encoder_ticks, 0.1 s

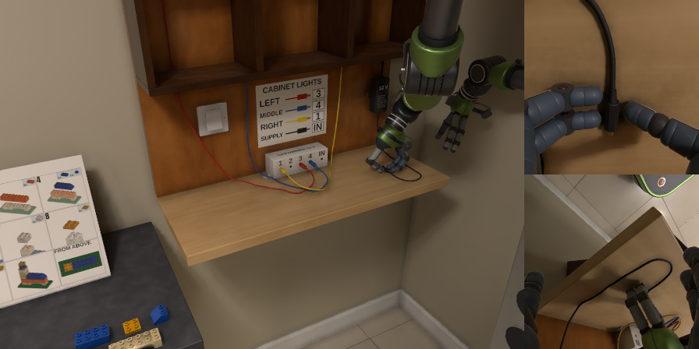R joints 2 -15 106 -4 -56 -140, 430 -187 80, 5 35 -94, -83 53 16, 126, tips 0 -75 146, 12 74 147, -12 74 147. L joints -39 22 49 -33 -95 -51, 463 -7 -1, 0 1 -100, 7 100 1, 17, tips 0 19 128, 12 -16 130, -12 -16 130. Torso joints 845. Base. Camera -463 768 590, 83 -33 -45, -39 -92 -4
2065,1874,3251,2004,1416,457,126,0,-75,146,12,74,147,-12,74,147,1610,2294,2602,1677,966,1464,17,0,19,128,12,-16,130,-12,-16,130,845,0,0,2048

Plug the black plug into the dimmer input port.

2066,1875,3251,2005,1415,456,126,0,-75,146,12,74,147,-12,74,147,1610,2296,2589,1681,978,1468,11,0,16,130,12,-12,131,-12,-12,131,845,0,0,2048
